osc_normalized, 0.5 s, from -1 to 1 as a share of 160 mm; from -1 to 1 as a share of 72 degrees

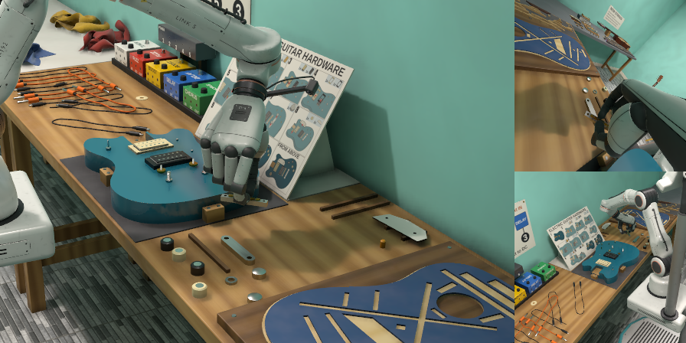R 498 -317 872, -6 -7 -100, -66 -75 9, 0, tips 24 51 155, 26 80 157, 9 64 89, -14 61 80, -31 59 72. Base. Camera -66 -1515 1520, 40 82 -41, 90 -43 2

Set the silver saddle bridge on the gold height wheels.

[-0.054, 0.267, 0.082, 0.001, -0.003, 0.565, 1.00, 0.000, 0.000, 0.000, 0.000, 0.000, 0.000, 0.000, 0.000, 0.000, 0.000, 0.000, 0.000, 0.000, 0.000, 0.000, 0.000, 0.000, 0.000]
